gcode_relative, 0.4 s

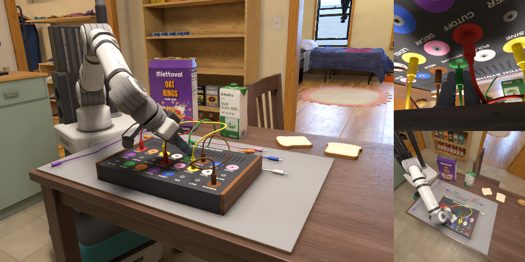R 749 -18 91, 10 66 -75, -99 14 -1, 10. Base. Camera 1381 -498 392, -74 61 -30, 64 77 -3

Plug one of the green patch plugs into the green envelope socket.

G91 G1 X0.1 Y0.6 Z-9.8 A0.0 B0.0 C0.0 S0.1
